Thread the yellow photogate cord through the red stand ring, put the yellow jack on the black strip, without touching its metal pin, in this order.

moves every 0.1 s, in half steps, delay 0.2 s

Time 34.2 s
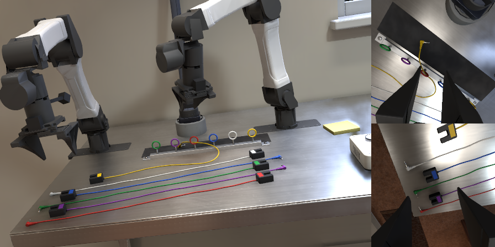C516 R411580486502600500600498495075 L491577543491596526594499535037

done
